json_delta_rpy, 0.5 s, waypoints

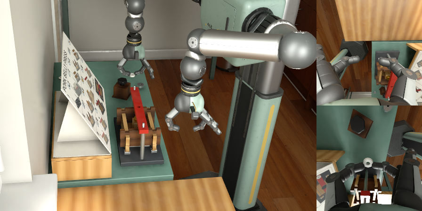R 387 -207 148, 0 0 -100, -99 16 0, 16, tips 0 -20 129, 23 89 140, 0 13 131, -23 79 145. L 413 306 223, 0 0 -100, 93 -36 0, 41, tips 0 30 129, 23 -102 129, 0 -29 131, -23 -100 131. Base. Camera 1033 1304 1078, -38 -74 -55, -91 42 6

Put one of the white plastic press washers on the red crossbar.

{"right": {"position": {"x": 35.5, "y": 99.9, "z": 44.2}, "rotation": {"roll": 0.5, "pitch": 0.2, "yaw": 16.3}, "grip": 0.01, "thumb": {"thumb_x": 0.0, "thumb_y": 5.7, "thumb_z": -2.5}, "index": {"index_x": 0.0, "index_y": 0.8, "index_z": -0.5}, "middle": {"middle_x": 0.0, "middle_y": -8.9, "middle_z": -4.5}, "ring": {"ring_x": 0.0, "ring_y": -0.4, "ring_z": 0.2}}, "left": {"position": {"x": -0.2, "y": 0.6, "z": -0.5}, "rotation": {"roll": -0.4, "pitch": -0.1, "yaw": 0.0}, "thumb": {"thumb_x": 0.0, "thumb_y": 0.2, "thumb_z": 0.1}, "index": {"index_x": 0.0, "index_y": 0.7, "index_z": 0.7}, "middle": {"middle_x": 0.0, "middle_y": -0.1, "middle_z": -0.1}, "ring": {"ring_x": 0.0, "ring_y": -1.6, "ring_z": -1.6}}, "base": {"forward": 0.2, "left": -0.9, "turn_left": 0.0}}
